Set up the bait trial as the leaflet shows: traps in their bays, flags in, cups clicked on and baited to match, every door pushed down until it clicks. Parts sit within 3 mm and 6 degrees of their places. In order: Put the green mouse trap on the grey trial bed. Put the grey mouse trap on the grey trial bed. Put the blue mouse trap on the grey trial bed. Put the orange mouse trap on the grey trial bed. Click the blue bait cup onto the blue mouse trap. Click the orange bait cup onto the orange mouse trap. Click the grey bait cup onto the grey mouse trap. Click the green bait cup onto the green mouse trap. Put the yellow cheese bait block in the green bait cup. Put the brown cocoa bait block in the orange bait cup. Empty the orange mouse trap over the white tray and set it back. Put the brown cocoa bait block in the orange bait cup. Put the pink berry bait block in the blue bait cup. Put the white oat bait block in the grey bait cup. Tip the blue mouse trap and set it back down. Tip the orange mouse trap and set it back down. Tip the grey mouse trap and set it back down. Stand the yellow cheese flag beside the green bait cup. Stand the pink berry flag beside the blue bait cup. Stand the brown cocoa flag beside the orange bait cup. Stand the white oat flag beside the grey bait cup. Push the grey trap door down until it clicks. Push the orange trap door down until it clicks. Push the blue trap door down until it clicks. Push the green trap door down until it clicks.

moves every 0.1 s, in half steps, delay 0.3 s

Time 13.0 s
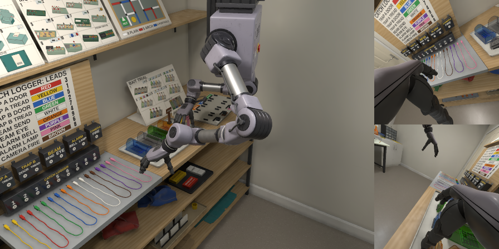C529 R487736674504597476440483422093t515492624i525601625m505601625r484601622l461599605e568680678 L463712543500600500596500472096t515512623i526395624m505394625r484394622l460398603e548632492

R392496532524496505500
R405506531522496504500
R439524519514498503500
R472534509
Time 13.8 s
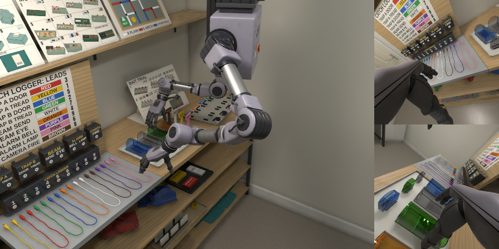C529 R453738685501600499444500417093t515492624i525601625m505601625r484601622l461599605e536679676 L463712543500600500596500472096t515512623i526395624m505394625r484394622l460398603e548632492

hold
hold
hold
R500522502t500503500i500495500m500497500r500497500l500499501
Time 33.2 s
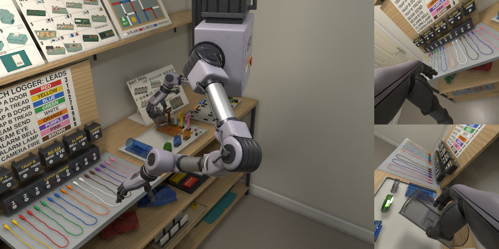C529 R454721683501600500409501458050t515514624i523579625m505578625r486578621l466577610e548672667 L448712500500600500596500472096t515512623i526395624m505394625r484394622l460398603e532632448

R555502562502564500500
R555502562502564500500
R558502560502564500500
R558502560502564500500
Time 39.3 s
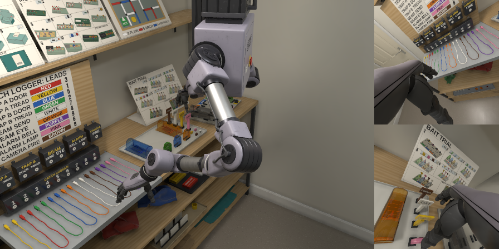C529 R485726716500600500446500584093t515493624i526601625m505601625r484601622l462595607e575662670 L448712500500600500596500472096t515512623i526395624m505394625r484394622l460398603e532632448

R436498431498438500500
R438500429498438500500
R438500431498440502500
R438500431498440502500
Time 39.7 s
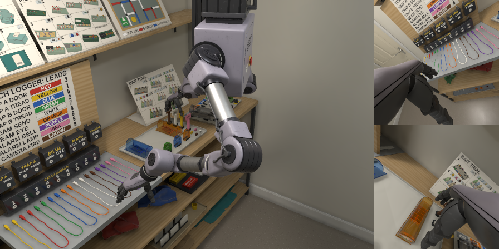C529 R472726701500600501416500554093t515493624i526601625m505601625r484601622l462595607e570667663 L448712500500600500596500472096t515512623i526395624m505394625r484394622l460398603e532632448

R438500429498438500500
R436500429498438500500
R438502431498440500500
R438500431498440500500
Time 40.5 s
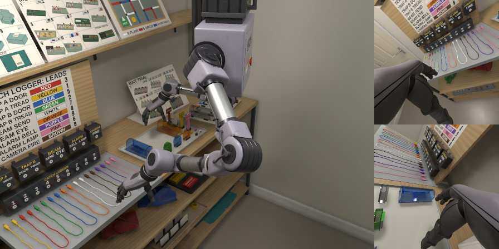C529 R447726673500600500404500471093t515493624i526601625m505601625r484601622l462595607e546678652 L448712500500600500596500472096t515512623i526395624m505394625r484394622l460398603e532632449

R440508431500440500500
R448532441500450500500
R460556454498460500500
R479562474498478500500
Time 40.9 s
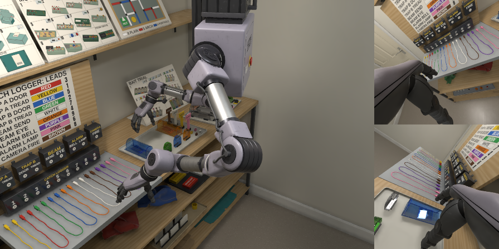C529 R434727658500600500426500433093t515493624i526601625m505601625r484601622l462596606e526679645 L448712500500600500596500472096t515512623i526395624m505394625r484394622l460398603e532632449

R492548490500490500500
R498526500
R500510500
R500502500
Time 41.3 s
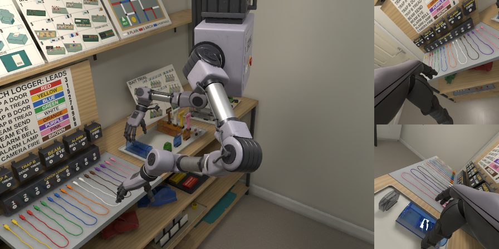C529 R427737650501600499444500417093t515493624i526601625m505601625r484601622l462596606e510675640 L447712500500600500596500472096t515512623i526395624m505394625r484394622l460398603e532632448

hold
hold
hold
hold
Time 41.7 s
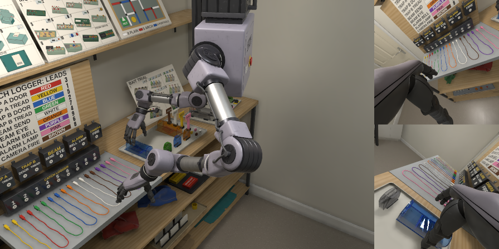C529 R427739650500600500445500417093t515493624i526601625m505601625r484601622l462596606e509675640 L448712500500600500596500472096t515512623i526395624m505394625r484394622l460398603e532632448

R498522502t500503500i500496500m500496500r500497500l501496502
R496542501500502500500t500506500i499493500m500493500r501493500l502493503
R496556501t500509500i499490500m500490500r501490500l502490503
R498554500t500510500i499490500m500489500r501489500l502490501
R500544500t500510500i499490500m500489500r501489500l502490500
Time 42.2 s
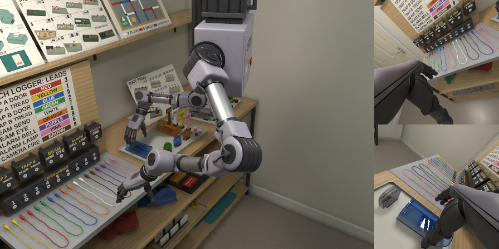C529 R427742650501600500445500417089t515495625i525599626m505599625r485599622l462594607e508675640 L448712500500600500596500472096t515512623i526395624m505394625r484394622l460398603e532632448

R500528500t500510500i499489500m500489500r501489500l502490500
R500514500t500510500i499489500m500489500r501489500l501496500
R500508500t500510500i499490500m500494500r500495500l501496500
Rt500509500i500495500m500495500r500495500
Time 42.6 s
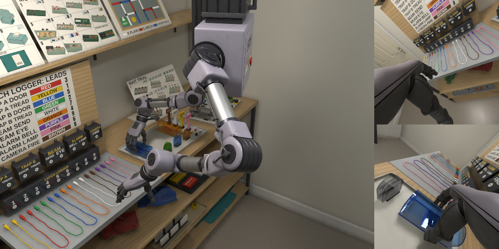C529 R427752650501600500444500417064t515506625i524586626m505586625r486586622l465580609e504673641 L448712500500600500596500472096t515512623i526395624m505394625r484394622l460398603e532632448

Rt500501500i500499500m500499500r500495500l501497500
Rt500507499i500496499m500498499
Rt501514498i499493499m500497499r500498500
R502498502t501516498i499492499m500497499
R502476502t501517498i499491499m500495500r500498499
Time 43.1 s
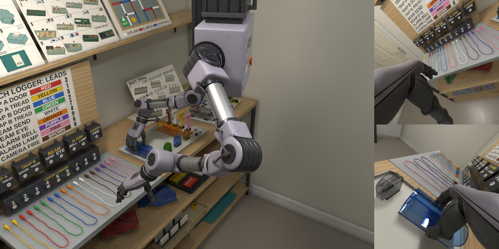C529 R426753650500600500444500417052t515512625i523579626m505578625r487577622l466575609e503673641 L448712500500600500596500472096t515512623i526395624m505394625r484394622l460398603e532632448

R502450502500502500500i499490499
R505422507500506500500
R511406516500512500500m500495499
R524400533500524500500r500499500
R538412548498534500500
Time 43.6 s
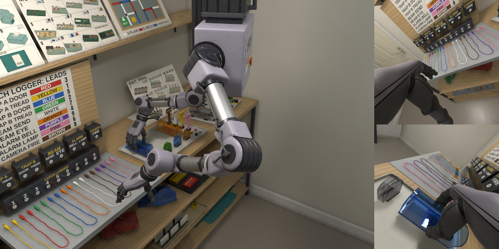C529 R427749651500600500444500417050t516513625i523578625m505577625r487577622l466575609e506674641 L448712500500600500596500472096t515512623i526395624m505394625r484394622l460398603e532632448

R552432567498548500500
R558452578500556500500
R564472581500560500500
R565486584500560500500
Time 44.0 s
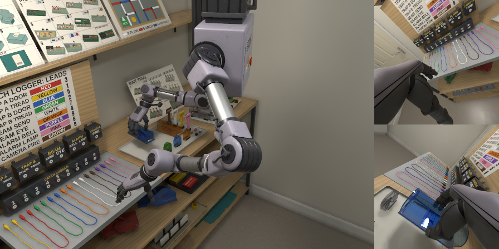C529 R431729657500600500431500427049t516513625i523577626m505577625r487577622l466574609e519678643 L447712499500600500596500472096t515512623i526395624m505394625r484394622l460398603e532632448

R565496584498562500500
R567496586500564500500
R565496584500562500500
R565496584500562500500
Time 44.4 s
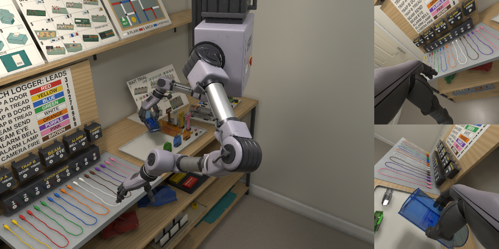C529 R444722673500600500408500461049t516513625i523577626m505577625r487577622l466574609e540677654 L448712500500600500596500472096t515512623i526395624m505394625r484394622l460398603e532632448

R567496588500562500500
R567498586502562498500
R565498584502562498500
R567498584502564500500
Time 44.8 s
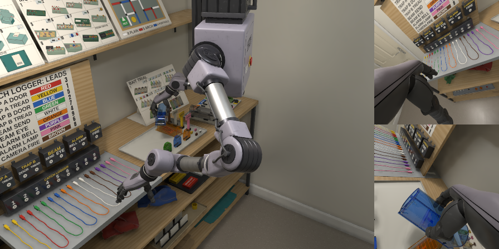C529 R458721690500600499400500505049t516513625i523577626m505577625r487577622l466574609e558671665 L448712500500600500596500472096t515512623i526395624m505394625r484394622l460398603e532632448

R567496586502562500500
R567496586500562498500
R567496586500564498500
R567498588502564498500
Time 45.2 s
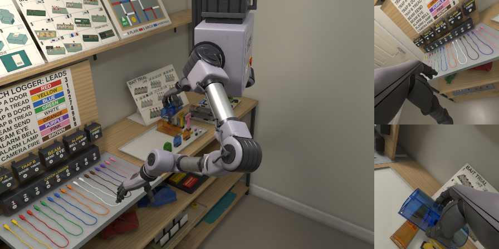C529 R471721708500600499412500548049t516513625i523577626m505577625r487577622l466574609e571661674 L448712500500600500596500472096t515512623i526395624m505394625r484394622l460398603e532632448

R567498586502564500500
R567496586500562500500
R569496587500562498500
R567496586502562498500
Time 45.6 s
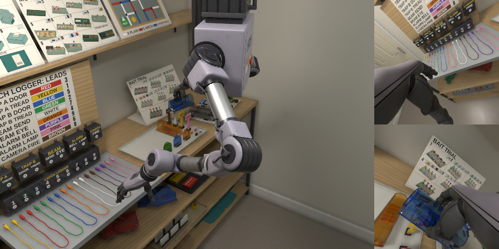C529 R485720725500600499441501580049t516513625i523577626m505577625r487577622l466574609e576651683 L448712500500600500596500472096t515512623i526395624m505394625r484394622l460398603e532632448

R567496586502564498500
R567496586500564498500
R567496586500564498500
R565502584500562498500
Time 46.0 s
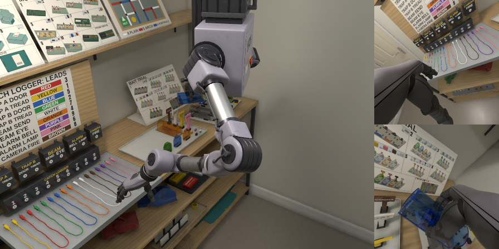C529 R499719743500600499481501598049t516513625i523577626m505577625r487577622l466574609e576642691 L448712500500600500596500472096t515512623i526395624m505394625r484394622l460398603e532632448

R557524574502554498500
R548548560500544498500l499500500
R528558532500528500500
R512550512
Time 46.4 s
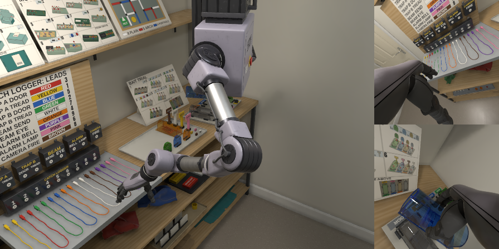C529 R512719761500600499525501597049t516513625i523577626m505577625r487577622l466574609e571640695 L448712500500600500596500472096t515512623i526395624m505394625r484394622l460398603e532632448

R502530500500502498500
R500514498
Ri500491499l499499500
Rt500517498l499499500
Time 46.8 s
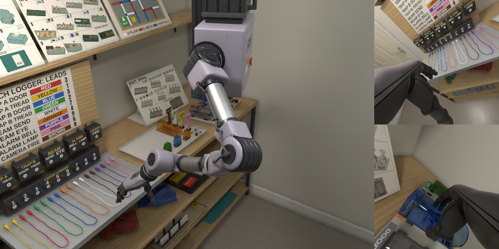C529 R519728769500600499546501589049t516513625i523577626m505577625r487577622l466575609e562651691 L448712500500600500596500472096t515512623i526395624m505394625r484394622l460398603e532632448

Rl499499500 B499498500
Rl499499500 B496491500
Rl499499500 B491478500
Rl499499500 B485463500
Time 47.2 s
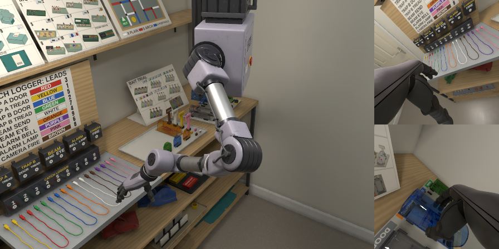C529 R519730769501600499546500589049t515513625i523577626m505577625r487577622l466575609e560653689 L448712500500600500596500472096t515512623i526395624m505394625r484394622l460398603e532632448

Rt501517498l499499500 B480453500
Rl499499500 B477448500
Rl499499500 B479452500
Rl499499500 B483461500
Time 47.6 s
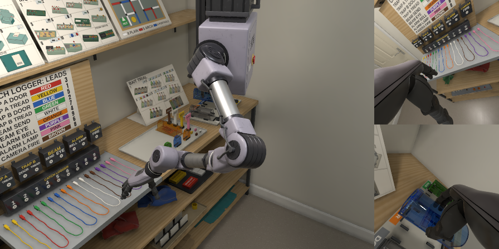C529 R524730775501600499546500589049t515513625i523577626m505577625r487577622l466575609e566653696 L453712506500600500596500472096t515512623i526395624m505394625r484394622l460398603e537632455

Rl499499500 B489474500
Rl498499500
Rl498499500
Rl498499500
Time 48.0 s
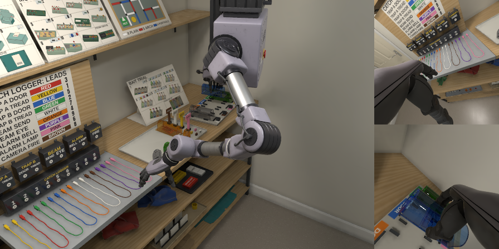C529 R538730792501600499546500589049t515513625i523577626m505577625r487577622l466575609e579653713 L467712523500600500596500472096t515512623i526395624m505394625r484394622l460398603e551632472

Ri500491499l498499500
Ri500491499l498499500
Ri500491499l498499500
Rt502517498l498499500
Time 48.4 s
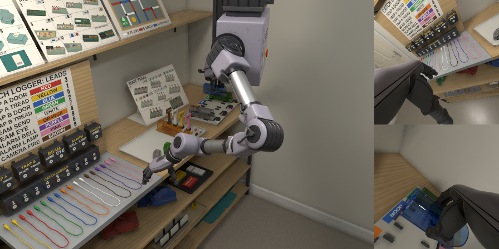C529 R539730794500600499546500589049t515513625i523577626m505577625r487577622l466575609e581653715 L468712525500600500596500472096t515512623i526395624m505394625r484394622l460398603e552632474

Rl498499500
Rl498499500
Rl498499500
Rt501517498l498499500
Rl498499500
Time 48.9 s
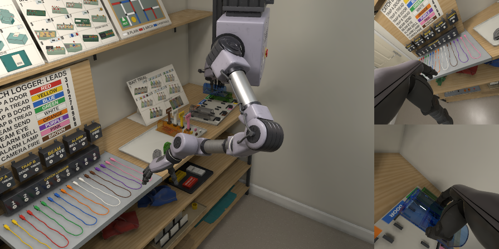C529 R540730794501600499546500589049t516513625i523577626m505577625r487577622l466575609e581653715 L468712525500600500596500472096t515512623i526395624m505394625r484394622l460398603e552632474

Rl498499500
Rl498499500
Ri500491499l498499500
Ri500491499l498499500
Ri500491499l498499500
Rl498499500
Rl498499500
Ri500491499l498499500
R500500498i500491499l498499500
Rt500517498i500491499l498499500
Ri500491499l498499500
Ri500491499l498499500
Ri500491499l498499500
R500506500i500491499l498499500
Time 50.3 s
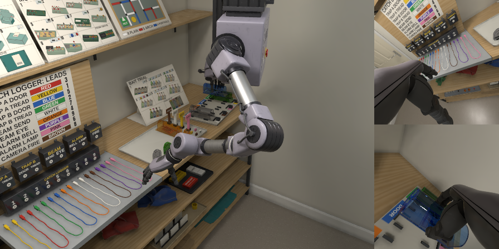C529 R540730794501600499546500589049t515513625i523577626m505577625r487577622l466575609e581653715 L468712525500600500596500472096t515512623i526395624m505394625r484394622l460398603e552632474

R502528500t501517498i500491499l498499500
R504552499502500500500i500491499l498499500
R504572499i500491499l498499500
R504578499i500491499l498499500
R500564498i500491499l498499500
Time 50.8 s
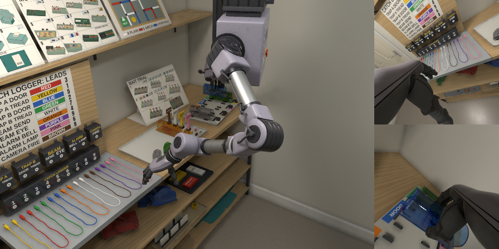C529 R540732794501600499546500589049t515513625i523577626m505577625r487577622l466575609e580654714 L468712525500600500596500472096t515512623i526395624m505394625r484394622l460398603e552632474

R498542498i500491499l498499500
R500528500i500491499l498499500
R500518500i500491499l498499500
R500510500i500491499l498499500
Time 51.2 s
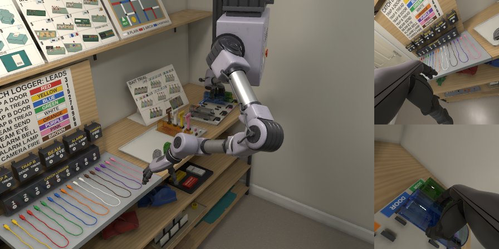C529 R541746794500600500546500589049t515513625i523577626m505577625r487577622l466575609e568662708 L468712525500600500596500472096t515512623i526395624m505394625r484394622l460398603e552632474

Rl498499500
Rl498499500
Ri500491499l498499500
R502502498t501511499i500494499m500496499r500499500l498499500
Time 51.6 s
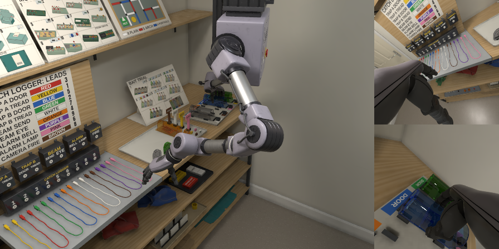C529 R540750794500600500545500589049t515513625i523577626m505577625r487577622l466575609e563663707 L468712525500600500596500472096t515512623i526395624m505394625r484394622l460398603e552632474

R502504498t500503500i500499500m500499500r500499500
Rt500499500i500501500m500501500r500501500l500501500
R500500500
R500494500t500499500i500501500m500501500r500502500l500502500
R500482500i500501500m500501500r500502500
